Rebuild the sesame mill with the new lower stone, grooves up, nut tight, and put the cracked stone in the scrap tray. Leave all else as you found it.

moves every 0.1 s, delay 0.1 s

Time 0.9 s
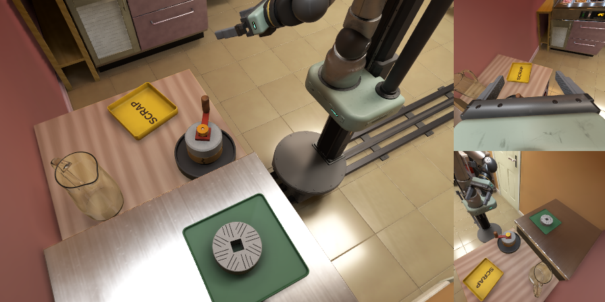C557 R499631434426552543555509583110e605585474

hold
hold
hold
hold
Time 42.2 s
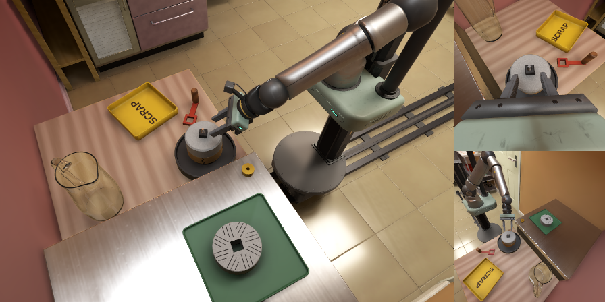C557 R487693396429571507509500600046e604609416

hold
R499501501
R493506502500499501500
R487512502
R484515502
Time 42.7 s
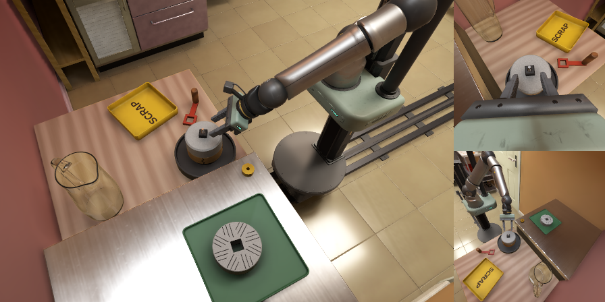C557 R485695396429570506508500600046e601610414

R484515502
R486514501
R489511501
R494506501
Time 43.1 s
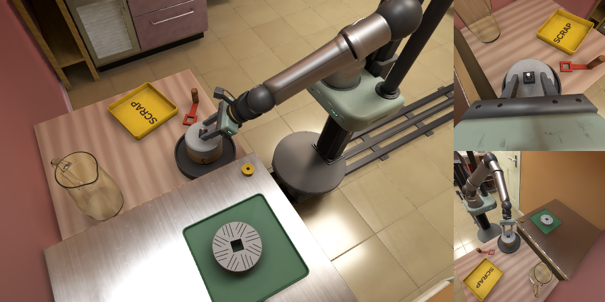C557 R479700397429570506508500600046e596613412

R498502500
R499501499
hold
hold
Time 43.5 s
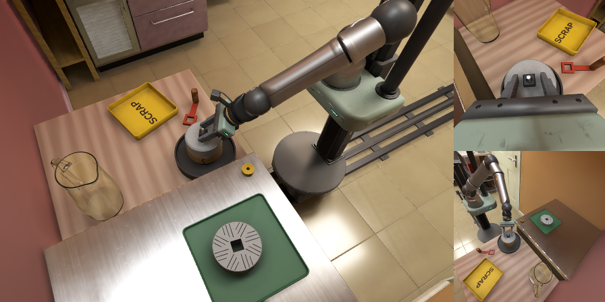C557 R477702397429570506508500600046e594614411

R501500500500500500460
R500500500500500500460
R500500500500500500472
hold
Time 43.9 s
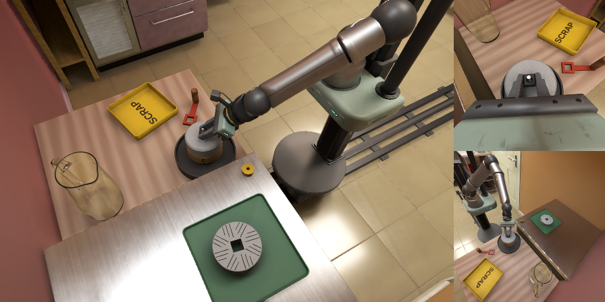C557 R477702397429570506508500600025e594614411

hold
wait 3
R500488500
R500476500
R500465500
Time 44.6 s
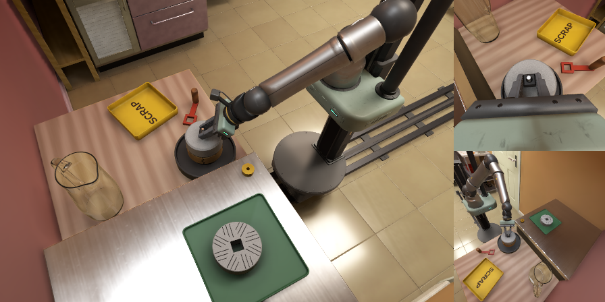C557 R477698397429570506508500600025e594612414

R501461500
R501461499e509487513
R500463500
R496469498500498501500
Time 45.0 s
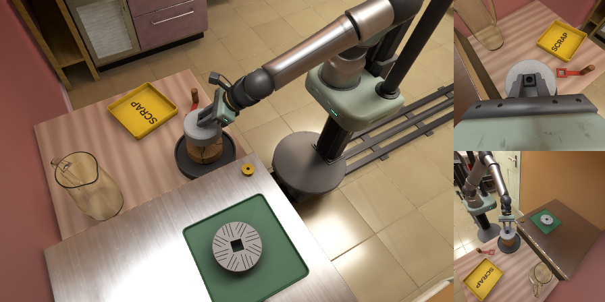C557 R477685397429571506508500600025e597607419

R488475497500497501500
R477489495500494501500
R467504492500492501500
R459514491500490501500
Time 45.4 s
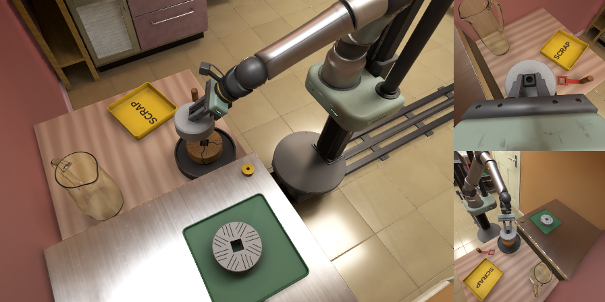C557 R468679394429570500500500600025e588604424

R456519489500489501500
R455522489500489501500
R457525489500489501500
R459528489499490500500
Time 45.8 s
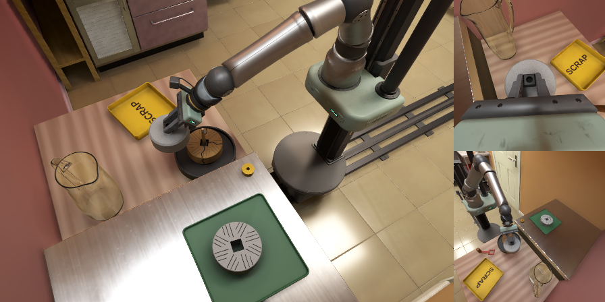C557 R450688390429570490485499599025e572610426

R461530490499490500500e449526515
R465534492500491501500e452529515
R471537493500493501500e459530512
R480534493499495501500e468527507
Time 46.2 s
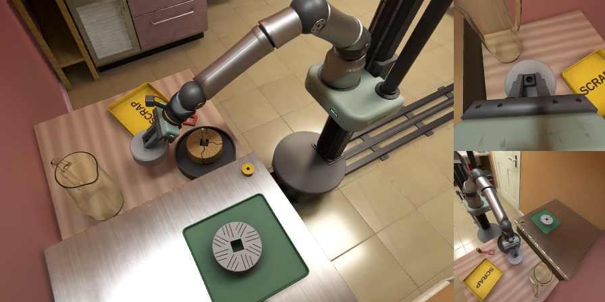C557 R432706386432570480471499596025e546625433

R487529495499496501500
R493524497
R496522498500499500500
R499519499
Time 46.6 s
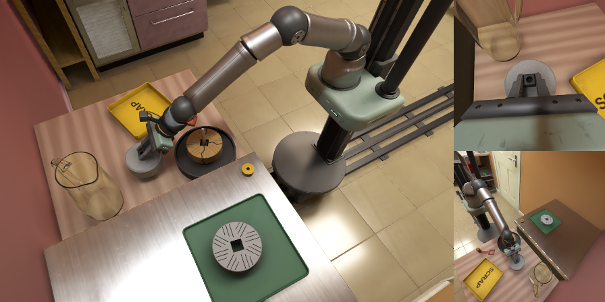C557 R427717385432570477468499595025e539632433

R500515500
R501508499
hold
R502498500
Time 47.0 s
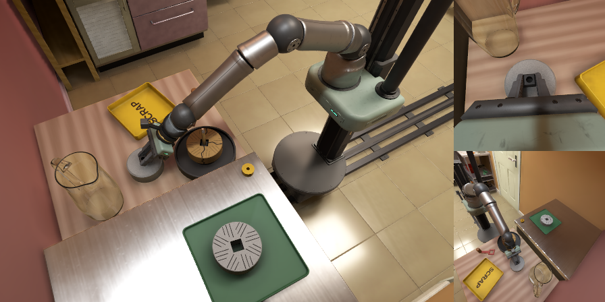C557 R427724384432570477467500595025e537637432

R501498501
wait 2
R500500500500500500520
hold
R501503501500500500500
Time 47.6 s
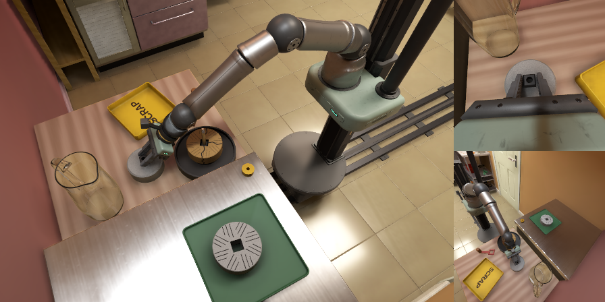C557 R427723384432570477467500595045e537637432

hold
R506496502
R514487505
R522480508498500499500
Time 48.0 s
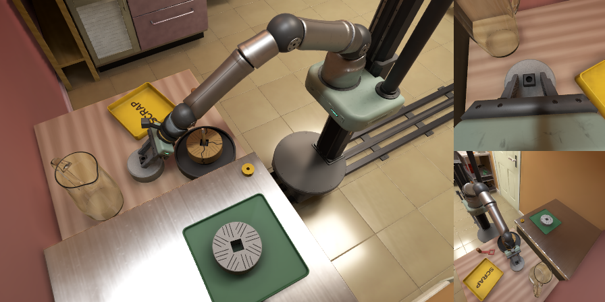C557 R428723385432570477467500595045e538636432

R526477510493501497500
R527479512489503496500
R526481512486503495500
R526483510484503494505
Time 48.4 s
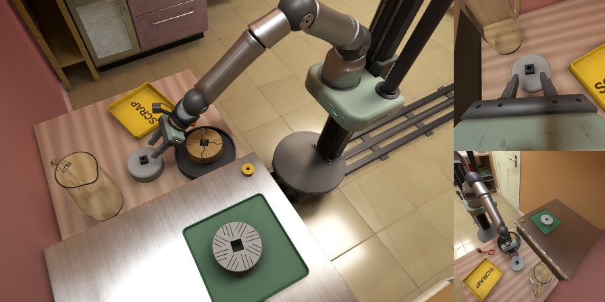C557 R440713389434569470470513595045e545619443

R524483512483504493500
R525483511483503493500
R525483511482503494500
R524484512482504494500
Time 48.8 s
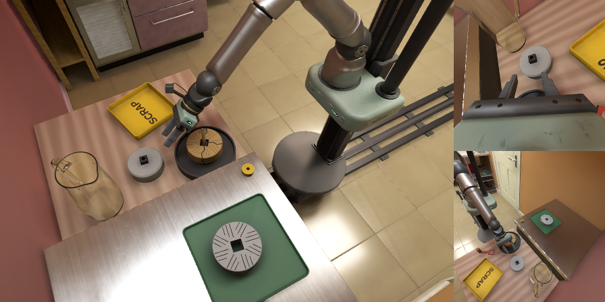C557 R451705394438565456477539589050e546610462

R524486511482504493500
R524488512482503493500
R524492512482503493500e497502552
R525496512482503494500e496507550
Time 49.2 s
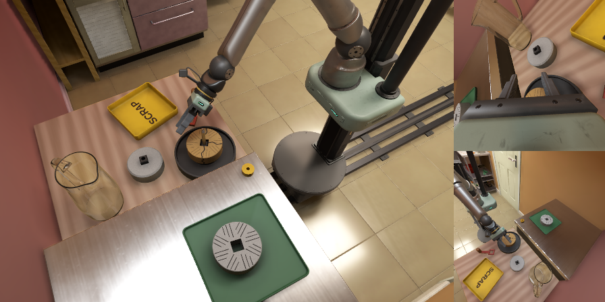C557 R461700399441558444486561578050e547607477

R525500513482503494500
R526504514482503493500
R526508514482504493500
R527514514482504494500
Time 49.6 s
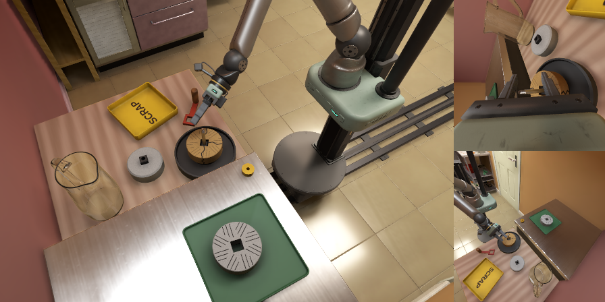C557 R474700405442545432498582557050e545613501

R528519515482503494500e485533542
R528524516483503494500e483541543
R527528515484503494500
R524527512486503495500
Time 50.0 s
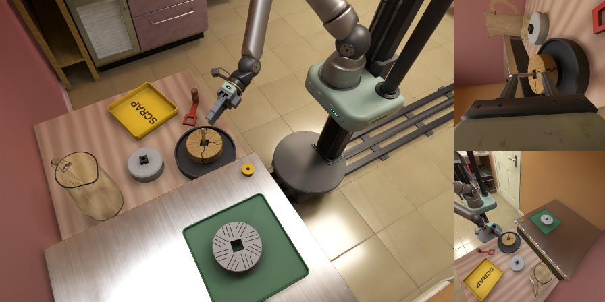C557 R485707411442533426508593536050e541624515

R518522510489502497500
R511514505494501498500
R504507502
hold
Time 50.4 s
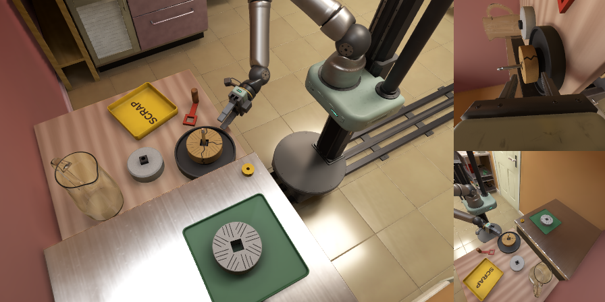C557 R493717415441523423514597519050e536640525

hold
hold
hold
R495502493
R491504486499500499500e490510491
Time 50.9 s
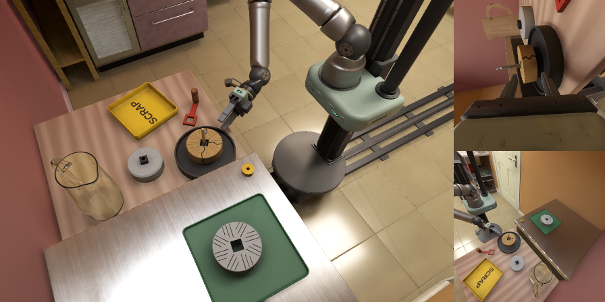C557 R493717415441524423514597519050e535640525

R489505484e489511490
R490504487e490507489
R491504487e491505489
R491504488
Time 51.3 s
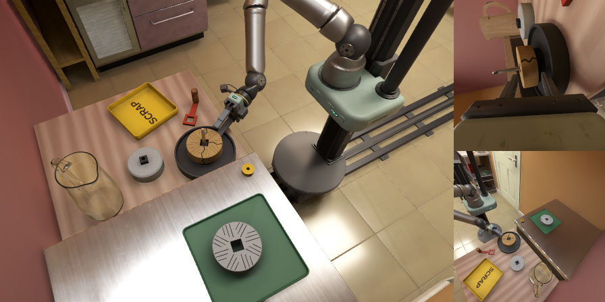C557 R489719409441524423515597518050e531644521

R494501492499500501500
R498499497497500503500
R500498500495500504500
R501498501494500504500
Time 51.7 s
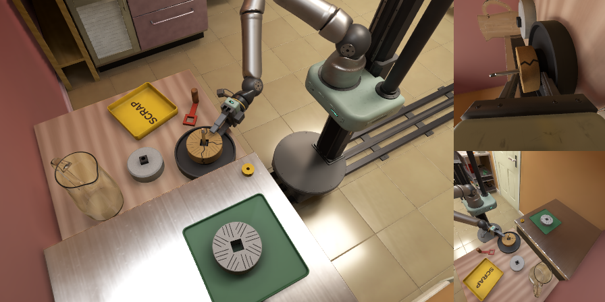C557 R486720406441521422512598517050e528647518

R501497501494500504500
R501496501494500504500
hold
hold
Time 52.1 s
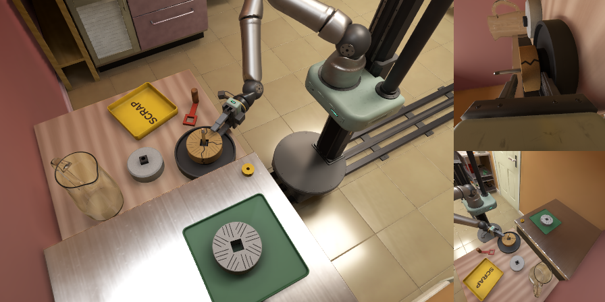C557 R487719406440510421507599508050e527655522

R500499500499500501500
R500499500499500501460
R500499500500500500460
R500499500500500500461
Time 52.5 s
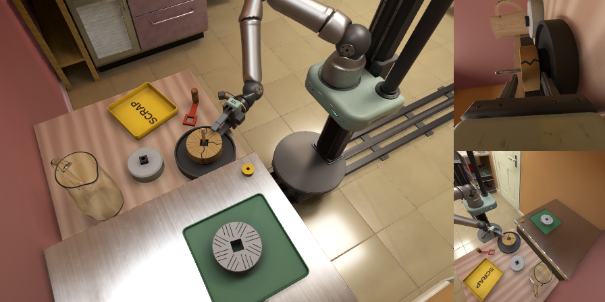C557 R487719406439509421506600507039e527656522

R500499500
hold
hold
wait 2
R500492500498500502500e502503506
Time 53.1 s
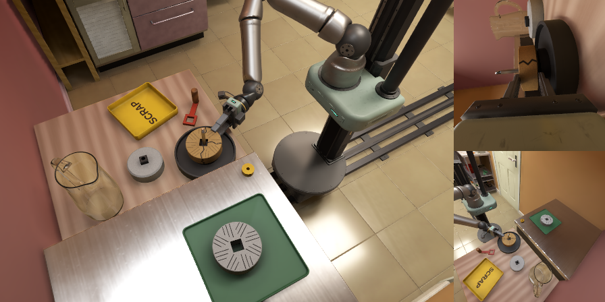C557 R487719406440509421506600507039e527656522

R500485500496500503500
R500479500494500505500
R500478500494500504500
R500475500496500503500
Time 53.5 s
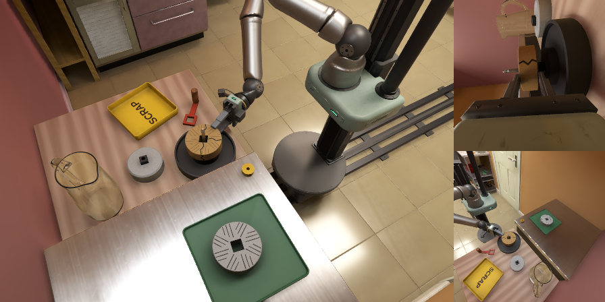C557 R487713406439504421503600503039e528655524

R501471500496500503500e506488503
R500466500496500503500e509484505
R500462500e512478504
R500460500e515472503
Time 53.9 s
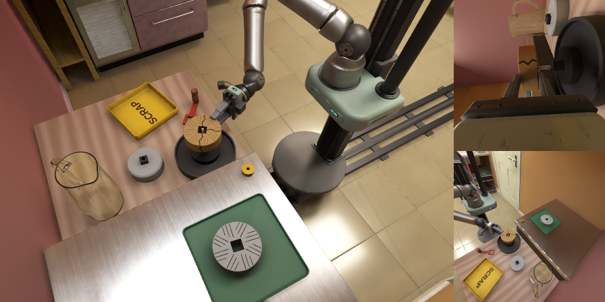C557 R486700406439501421501600501039e532648525

R499461500e516472503
R492466503499500501500e516479505
R484474506500501500500e513486506
R469488512501502499500e507496506
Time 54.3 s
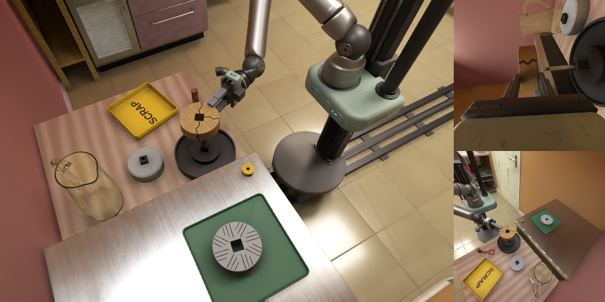C557 R483685407439504421503600503039e541632526

R458501516502503498500e500506506
R452510521504503496500e496513507
R453514523504503496500e494516508
R454516526504504496500e493518507
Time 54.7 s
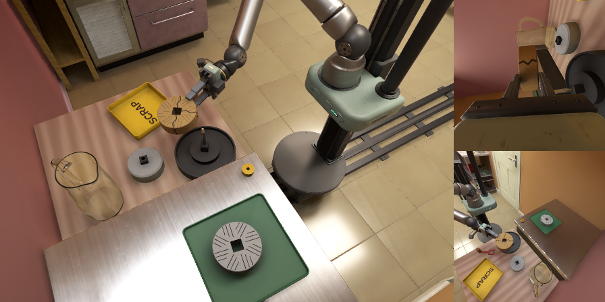C557 R464688416437514424510599510039e541634528

R456518527505504496500e493519507
R457517529505504496500e494520508
R458518531505504495500e493522507
R459518532505504495500e492523506
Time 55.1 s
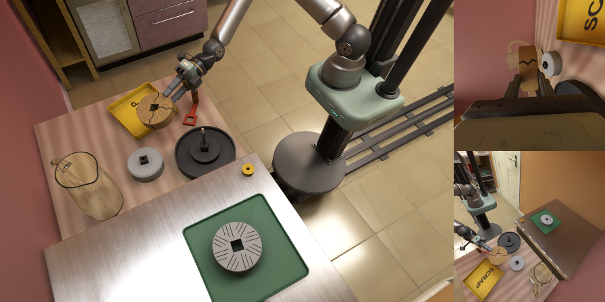C557 R446696427435527429519596519039e539639529

R460517532505504496500e491524505
R462517531505503496500
R465516530505503496500
R473511524503503497500
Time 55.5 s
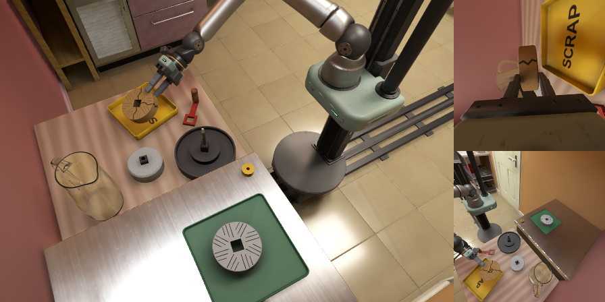C557 R427706443435543437531590529039e534651531

R483506515501502499500
R492501507
hold
R501497500
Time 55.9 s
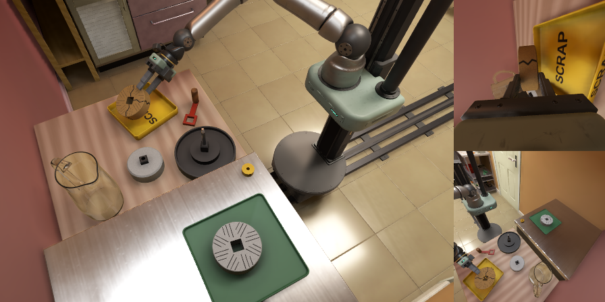C557 R422708447435546439534589530039e533655531

hold
R501499499499500501500
R501507499
R501515498500500502500
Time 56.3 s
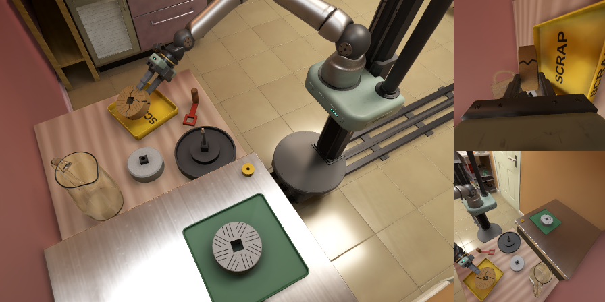C557 R422710447435546439534589531039e532655530

R500520499
R501518498
R501514500499500501500
R500509500501500500522
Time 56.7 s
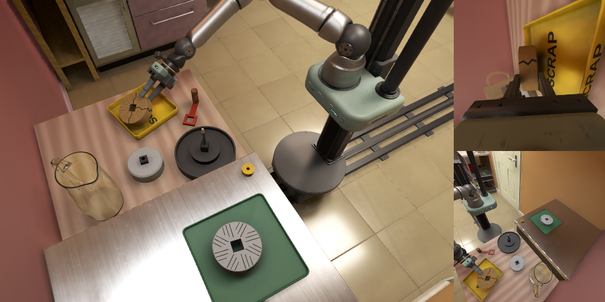C557 R422719446435547440534588532039e531659529

R501504499501500500500
R502507500501500498500
R501508501503500496500
R501511501506500493500
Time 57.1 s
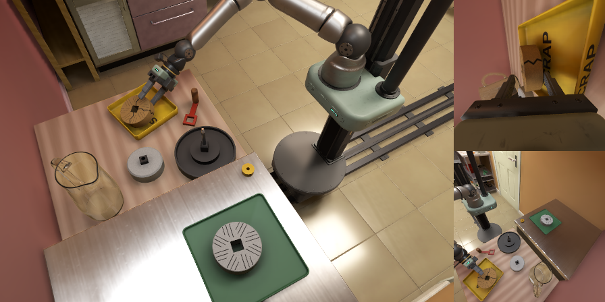C557 R423721446436550441536587534061e530658528

R501512500508500492500e494485481
R501513500508500492500e494487481
R501509501506500494500e496492487
R502505502503500497500e498495493
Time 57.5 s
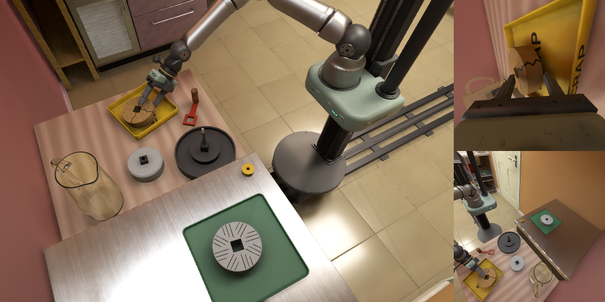C557 R423727446443563447546578543061e527654521

R503501504501500499500
R504500504
R503499503
R502500502
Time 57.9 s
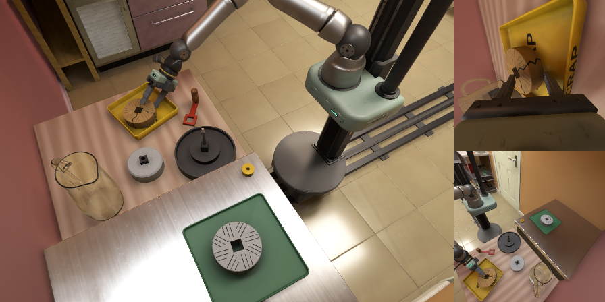C557 R424727448444565448547576544061e528652520

hold
hold
hold
R506490505
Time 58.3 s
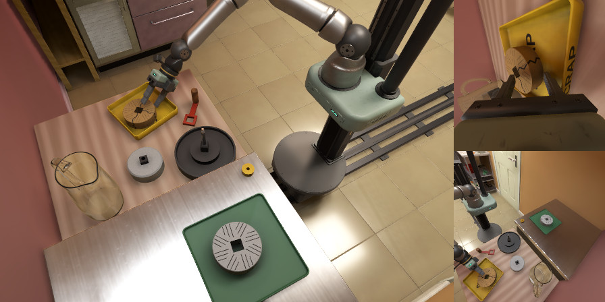C557 R424727448444565448547576544061e528652521

R511479509
R514473505502499500500
R514475496503498501500
R514478482504497502500
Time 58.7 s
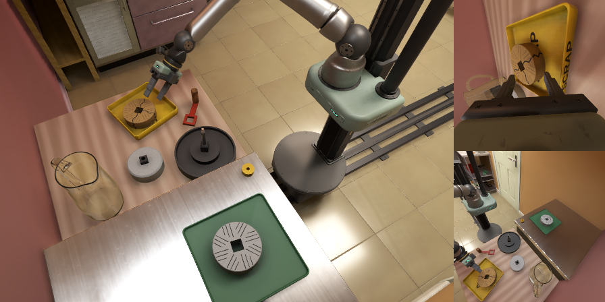C557 R429719450444566449547575546061e532645523

R514483471506496503500
R515485462507495503500
R515485459507495504500
R515485457508495504500
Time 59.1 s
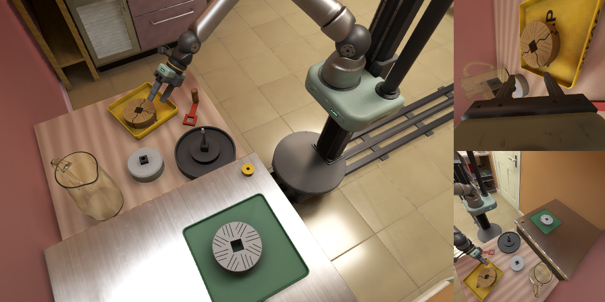C557 R435711436445568451540573556061e534632513

R515485453508495504503
R516486452508494504500
R515486452509494504500
R515486453509495504500
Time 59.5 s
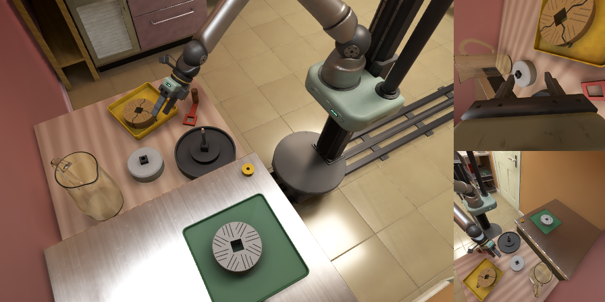C557 R442705416444570455530568567064e537619492

R515486452509495505500
R515487453509494505500
R515487452509494504500
R516487453508495504500
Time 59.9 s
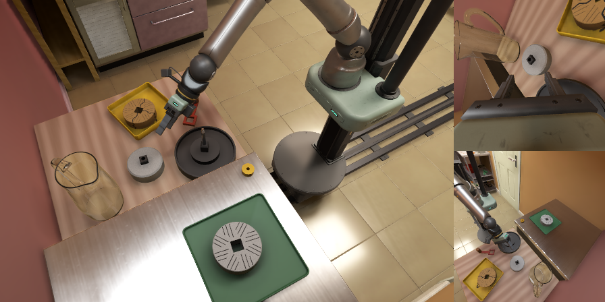C557 R448699395443572460519559578064e542613471

R517488453508494505500
R518488453509494505500
R519489454509494504500
R521490453509494504500
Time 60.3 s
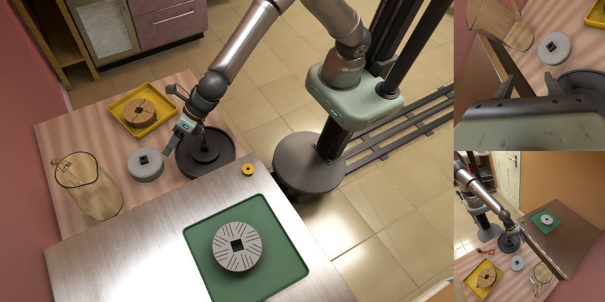C557 R456693374442573464508549587064e546612455

R522490455509494505500
R524490455509494505500
R525491456509494505500
R526492456509494505500
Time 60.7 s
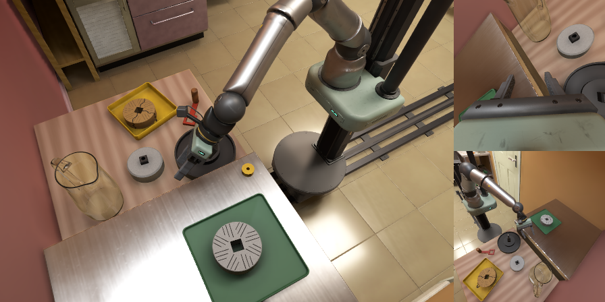C557 R467688351439574470496535594064e551615439

R528493457510493505500
R529493458510493505500
R530494459509494505500
R533496461509494505500
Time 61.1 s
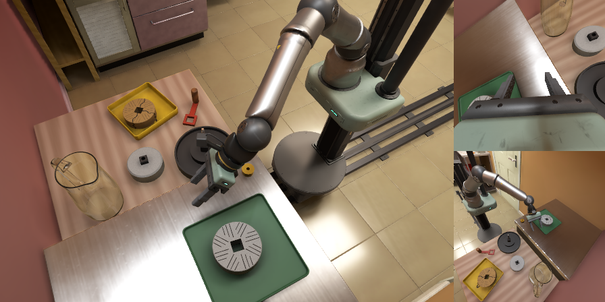C557 R480685332437573475484520597064e556620426

R534496462509493505500
R534497464509493505500
R532498468509494505500
R526499476507496504500
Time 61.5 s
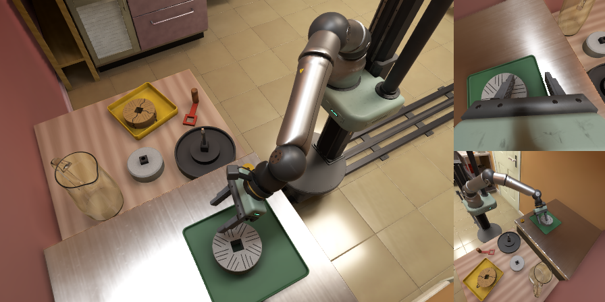C557 R493684318434572478474506596064e561625416

R518500484504497503500
R508500493
hold
hold
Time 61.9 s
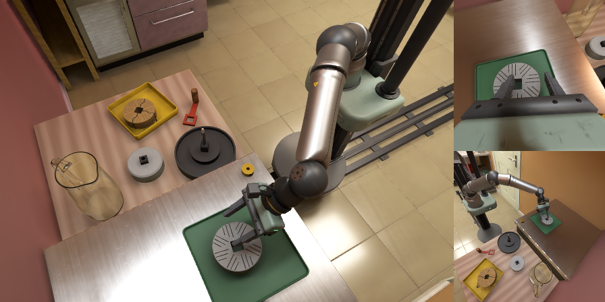C557 R499684312432571480471500596064e566630409

R500500500
R500501500
R500508501
R500516502501500500500
R500518501
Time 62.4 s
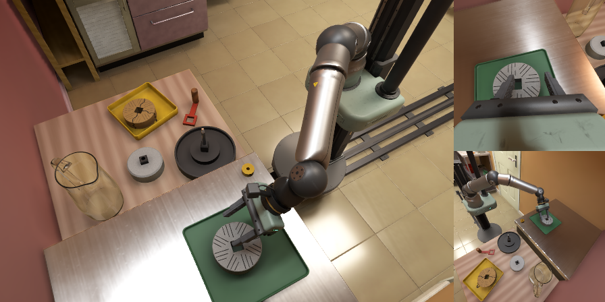C557 R499686312433571480471500596064e566630409

R500515500
R500510501
hold
R500501500
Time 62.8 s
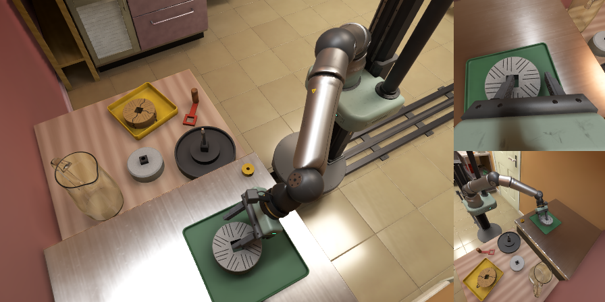C557 R499692313433571480471499596064e566631409

R500500500500499500460
R500500500500499500460
R500499500500500500460
R500500500500501500490
